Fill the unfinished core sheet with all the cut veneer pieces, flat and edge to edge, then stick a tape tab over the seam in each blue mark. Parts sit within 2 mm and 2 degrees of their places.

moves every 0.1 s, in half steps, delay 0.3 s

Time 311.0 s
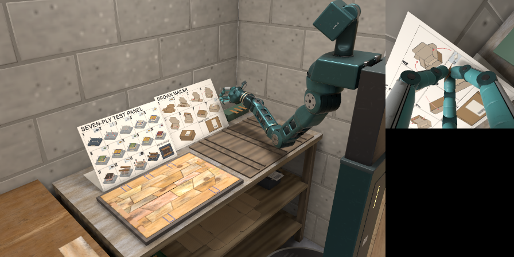C526 R532671697437533571528594481003t500489652i508505651m492504652e598685594

R412472426500504513500
R413480419496502512500
R418482415494502512500
R422488411494504512500
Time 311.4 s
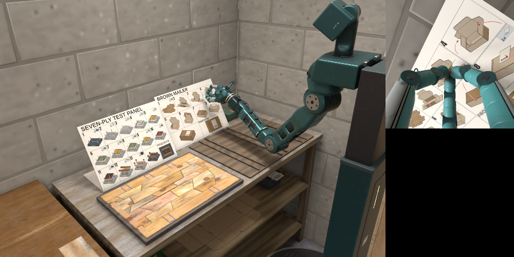C526 R512662683437523574517597485003t500489652i508505651m492504652e588686587

R427494406491502509500
R431502402488502505500
R436516402484500501500
R442524403483500498500
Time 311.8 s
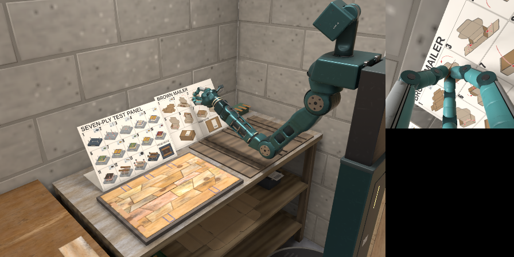C526 R493659662436521574508597479003t500489652i508505651m492504652e578688575

R446532400480498494500
R451538398480496490500
R455542398481496488500
R462544399481496484500
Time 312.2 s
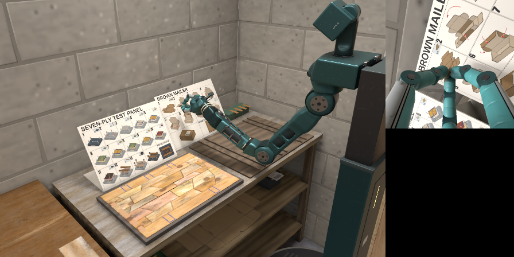C526 R480664640437531571509594466003t500489652i508505651m492504652e572688566

R466546399482494482500
R471548400483492480500
R475554400482492477500
R481554401483492476500
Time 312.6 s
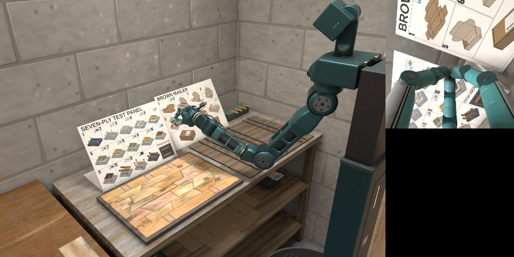C526 R472674618439547564520587455003t500489652i508505651m492504652e569688557

R486556401484492474500
R490560410487490473500
R494558425489492474500
R495548453493496478500
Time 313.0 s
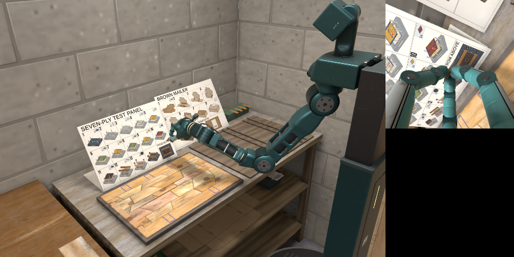C526 R468684598444562555535577447003t500489652i508505651m492504652e567688551

R497536476495498484500
R499522493498498490500
hold
R500500500
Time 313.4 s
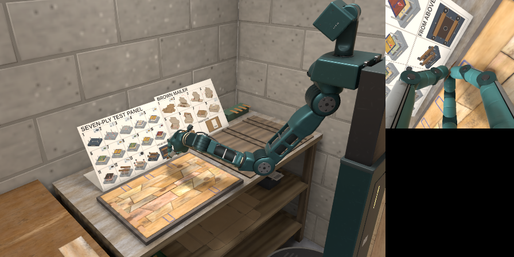C526 R467697584455575548551566444003t500489652i508505651m492504652e564686545

R500498500
R500500500
R500504500497500501500
R502512501
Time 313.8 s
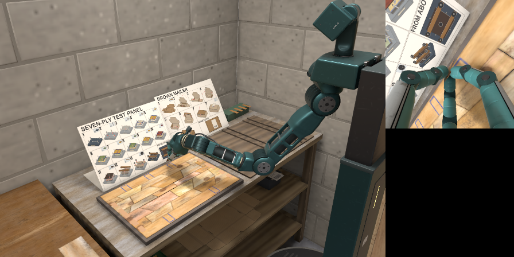C526 R467698584456576548552565445003t500489652i508505651m492504652e564686545

R506518496498500499500
R509520491497500496500
R512518486492500494500
R514516487489500490500
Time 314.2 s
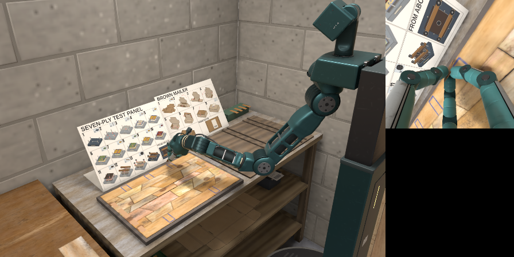C526 R467700583456577547552564444003t500489652i508505651m492504652e565687545

R510514489488500489500
R506510492489500490500
R505506496493500492500
hold
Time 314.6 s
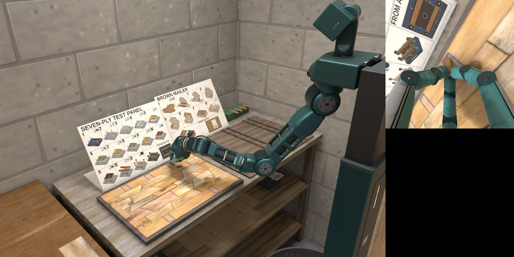C526 R470704581460582542556558440003t500489652i508505651m492504652e566687545

hold
hold
R499498502
R499500502498498499500
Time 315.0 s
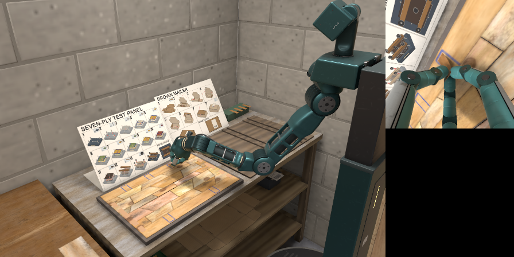C526 R471705580464585538558553438003t500489652i508505651m492504652e564686545

R499504502489498490500
R499508502477500479500
R494508504468500470500
R493508505462500465500
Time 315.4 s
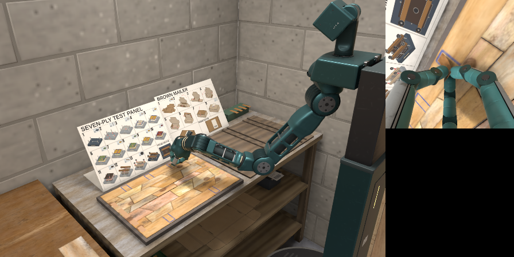C526 R471705580465586537559551438003t500489652i508505651m492504652e564686545

R495506506462500465500
R495506506465500468500
R495504506468500470500
R495504506473500475500
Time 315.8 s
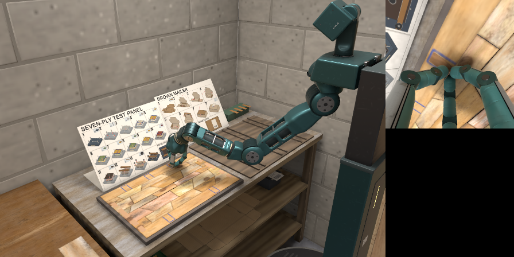C526 R470708580489599511568516428003t500488652i508505651m492504651e551673552

R498504504485500486500
R500506500
R501508498
R501510498
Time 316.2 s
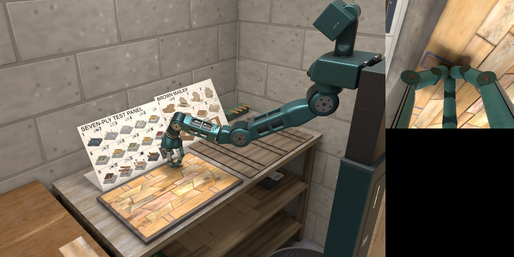C526 R470709581507600493568490428003t500489652i508505651m492504652e543660558

hold
hold
Rt500497500i503502500m497502500
Rt500490501i509505501m491505501
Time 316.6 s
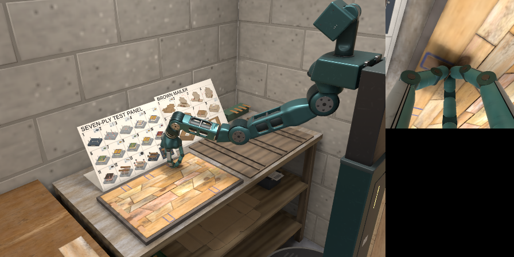C526 R470709581507599493568490428003t500489652i508505651m492504652e542658559

Rt500486501i513508501m486508501
Rt500485502m485509502
Rt500485503m484509503
Rt500486503m485509503
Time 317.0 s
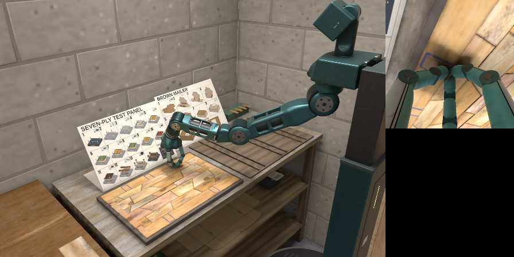C526 R470709581507599492568490428009t500487650i513507652m491505650e542658559

Rt500488503m493504501
Rt500490503m501500500
R503506499t500491503
R504506497m503498500
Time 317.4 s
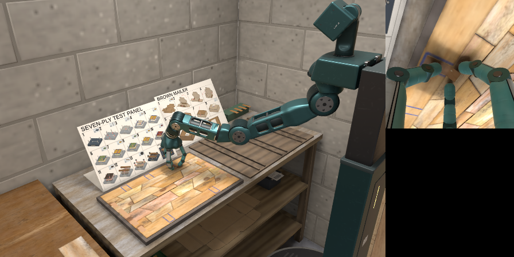C526 R470709580507599493568490428036t500476651i521512652m474515653e542658559

R508508493
R514508487t500494503
R518510482
R522512480t500500501
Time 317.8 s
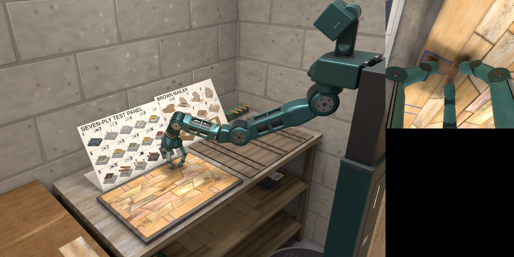C526 R470709580507600493568490428036t500471652i522512652m478513653e542660558

R523514478t500504500
R519514481t500506499
R514512487t500507499
R509512491t500507499
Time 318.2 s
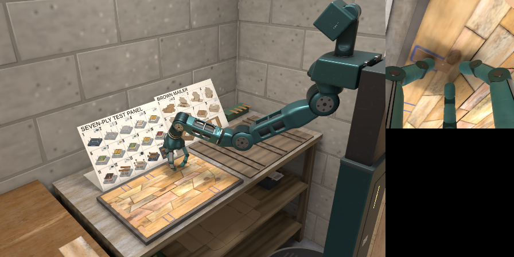C526 R473708577505600494568492428040t500466655i522512652m478513653e545664557

Rt500506499
Rt500505499
R504502497
R504492497t500502499
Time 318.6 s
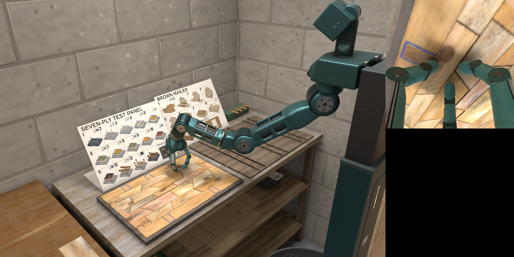C526 R475708575506600493568491428035t500473653i522512652m478513653e546667555

R501478498498500499500
R500466500t500499500
R502464501t500498500
R500468500
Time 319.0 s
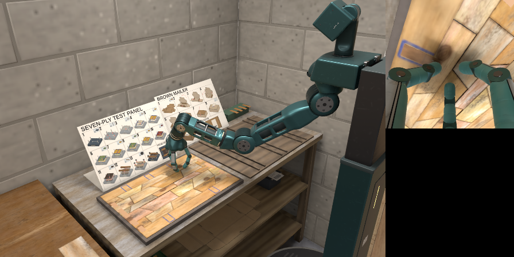C526 R475706574507599492568490428032t500477652i522512652m478513653e546666555

R499478502
R500488500
R500494500
hold
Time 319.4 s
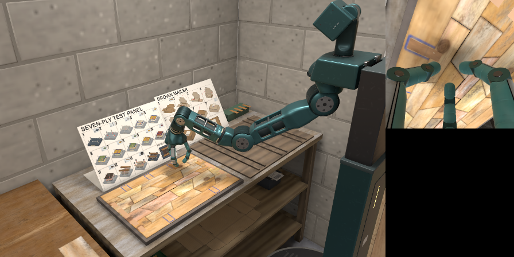C526 R475700574507599492568489428034t500475652i522512652m478513653e544664556

hold
hold
R498494508503502508500
R496486521506504519500
R494480546509512527500
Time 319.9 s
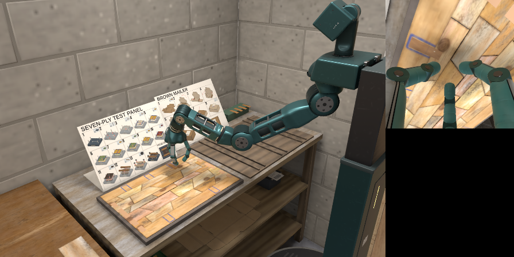C526 R475699575507599492568489428034t500475652i522512652m478513653e544663556

R492476572513518531500
R494474591517522533500
R498474600518524531500
R502472606518524530500
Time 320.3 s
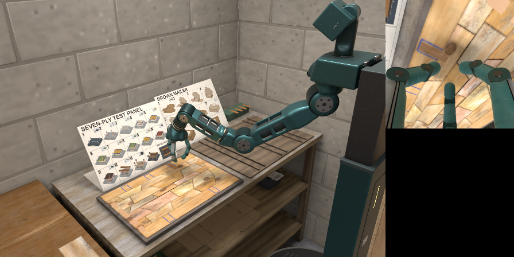C526 R474696582492600497564503423034t500475652i522512652m478513653e548669558

R504468606519524528500
R511468605520522526500
R516468605521522524500
R521466603522520523500
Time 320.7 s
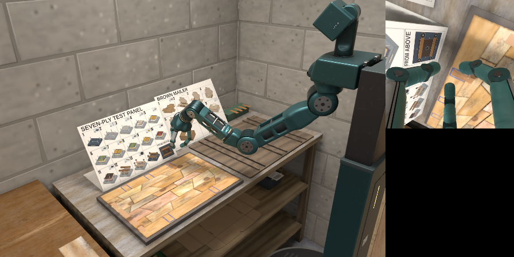C526 R473689604470594514547527416034t500475652i522512652m478513653e553673565

R525464600522520523500
R531462601523518521500
R534460601524518519500
R538460596524516519500
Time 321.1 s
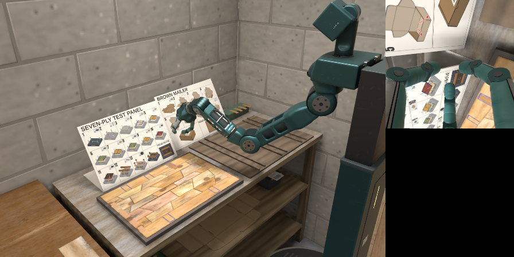C526 R476682627457584533527546416034t500475652i522512652m478513653e558675571

R542460593525514517500
R547460592526514515500
R550458591526514515500
R555458589527512514500
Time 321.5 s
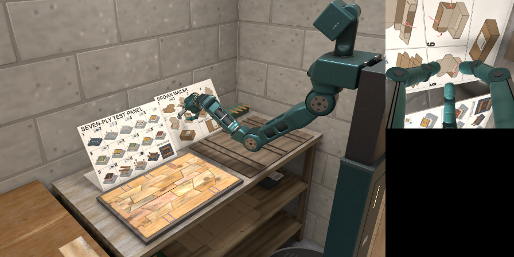C526 R483673649451570552509563423034t500475652i522512652m478513653e563676577

R559458586529510510500
R563458584529508508500
R566458581529508506500
R570462579529506504500
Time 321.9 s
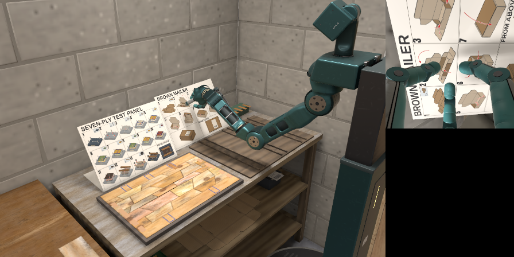C526 R493664667450556567496575434034t500475652i522512652m478513653e567677581

R573464578530502502500
R578472576529498497500
R580480572527498491500
R577494564522496489500
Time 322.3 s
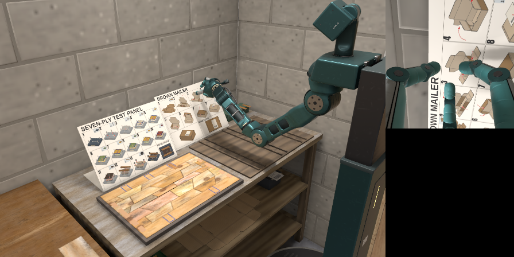C526 R507655685452538579489587452034t500475652i522512652m478513653e574678588

R573504555518492487500
R573512551515490483500
R575520547512490481500
R577530542507488481500
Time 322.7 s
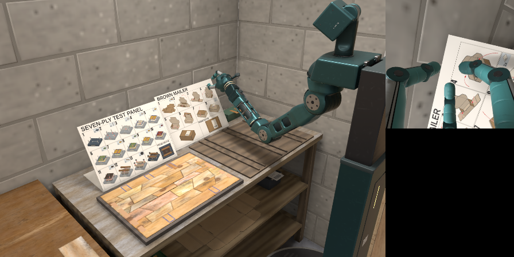C526 R523650701452525584495595469034t500475652i522512652m478513653e583678595

R577542537503486481500
R577558533498486479500
R578572527491484478500
R571584519482482477500
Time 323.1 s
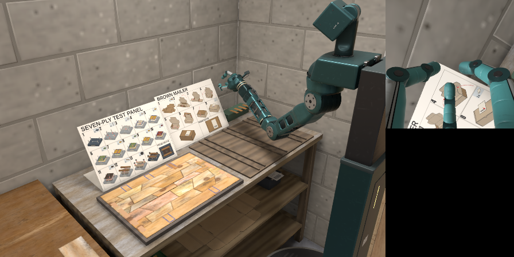C526 R539655712448524582510597478034t500475652i522512652m478513653e594677601

R564590510476484481500
R550590503474486485500
R537584499473486486500
R515564497478490491500
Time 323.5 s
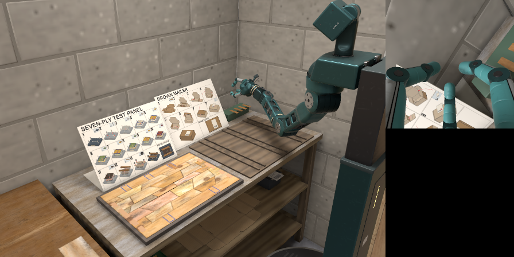C526 R557673717444540572530591473034t500475652i522512652m478513653e607675607

R502542496484494496500
R496522498
R498506499
hold
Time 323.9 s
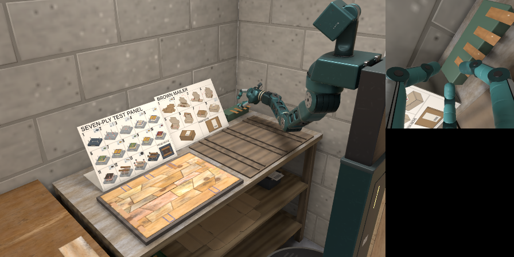C526 R564689717442556559540583461034t500475652i522512652m478513653e610671610

hold
R500502500
R500510500e499510502
R500526500e499526502
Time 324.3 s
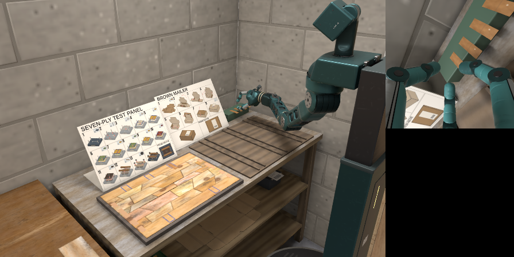C526 R563691716441557558540582460034t500475652i522512652m478513653e610671610

R500542500498500499500e499538502
R499548502e499542502
R499546502e500544500
R500536500e500544500
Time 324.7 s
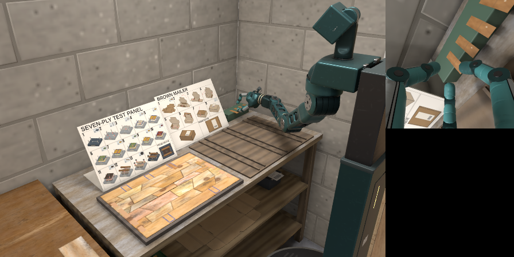C526 R563695716441557558540582460034t500475652i522512652m478513653e610674610

R500520500e500528500
hold
hold
hold
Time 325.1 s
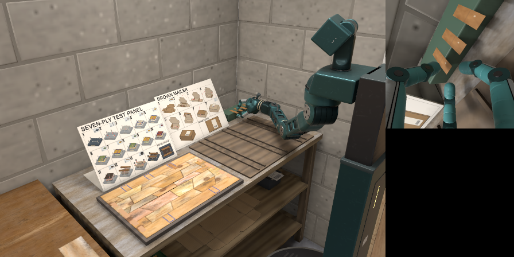C526 R563705717442558557541582459034t500475652i522512652m478513653e610685611

hold
R494502504502500501500
R489504508
R487506511502498501500
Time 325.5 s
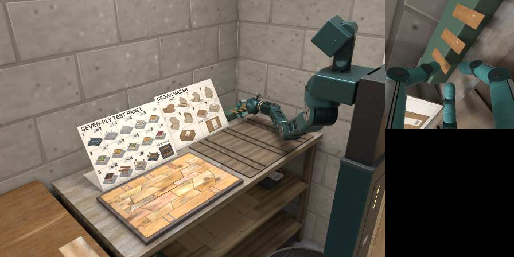C526 R563704717442558557541582459034t500475652i522512652m478513653e610684611

R486506513
R487504511
R491504509
hold
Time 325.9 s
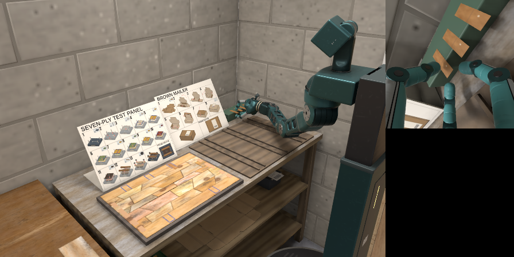C526 R560705719441556557540583461034t500475652i522512652m478513653e609680613

hold
hold
Rt500505500i495497500m505497500
Rt500510500i491495500m509495500
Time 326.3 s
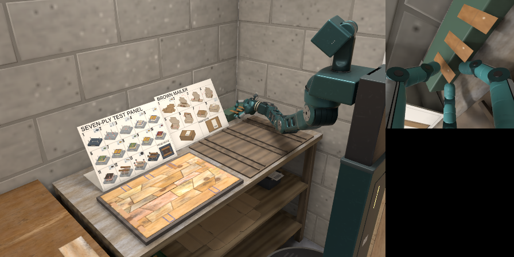C526 R559706720441556557540583461034t500475652i522512652m478513653e608678615

Rt500501500i498499499m503499499
Rt500501500i497499499m503498499
Rt500503500i497498500m504498500
Rt500502500i498499500m502499500
hold
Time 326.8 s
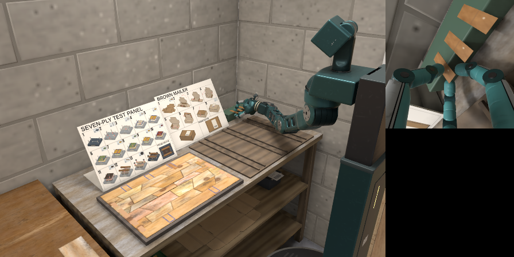C526 R559706720441556557540583461023t500479652i517510652m483510652e608678615

Rt500503500i498499500m502499500
Rt500502500i498499500m502499500
Rt500501500i499500500m501499500
Rt500501499i499499499m502499499
hold
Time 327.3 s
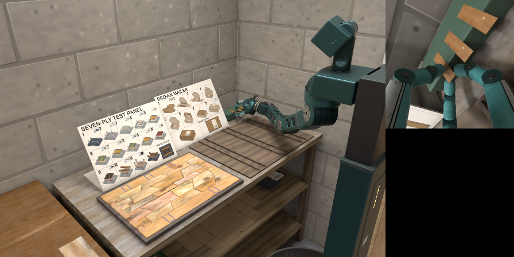C526 R559706720441556557540583461016t500483652i514508652m486508652e608678615

R500496500
R500492500
Rt500503501i498499501m503499501
R500496500
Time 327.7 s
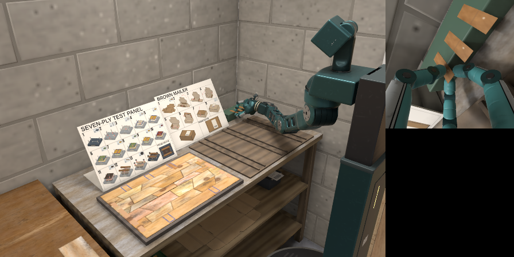C526 R559706720441556557540583461012t500485651i512507651m488507652e608678615

Rt500503501i498499501
R500500500t500501500i499499500m502499499
Rt500501499i498499499m502499499
Rt500501500i499499500
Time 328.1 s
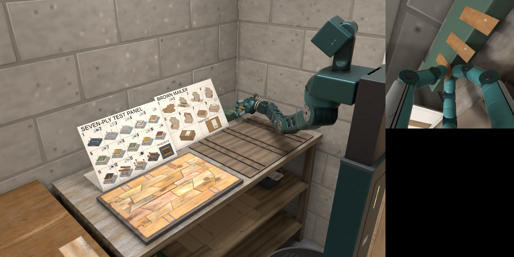C526 R559705720441556557540583461007t500488652i511506652m490506653e608678615

Ri498499499
R500498500t500501500
R500494500t500501499m501499499
R500488500
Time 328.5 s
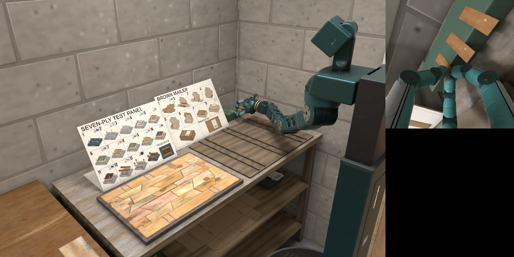C526 R559705720441556557540583461005t500488652i510506652m492505652e608678615

R501480498
R501472498t500501500m501499500
R505466496
R511462488
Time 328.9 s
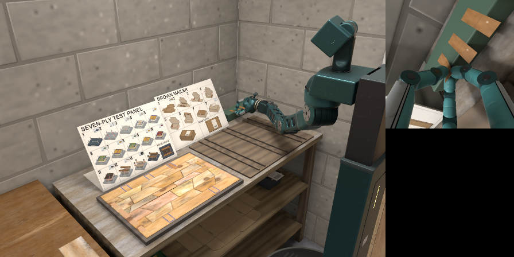C526 R559703720441556557540583461004t500489652i509505651m492505651e608678615

R519464481
R523472478
R518482482
R510490489
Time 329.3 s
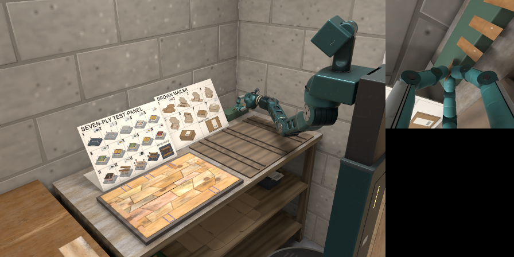C526 R562695718441557557541583461004t500489652i509505651m492505652e609682612

R505496496
hold
hold
hold
